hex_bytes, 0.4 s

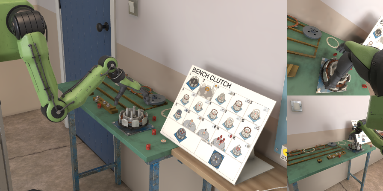R -49 751 1664, -1 100 3, 97 1 24, 96, tips 15 -21 118, 22 115 119, 4 115 120, -13 116 116. Base. Camera 844, 0 40 92, 100 -1 0

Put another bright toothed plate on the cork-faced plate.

80680180080180A7FC000800800800800800800800800800800800800801800A91
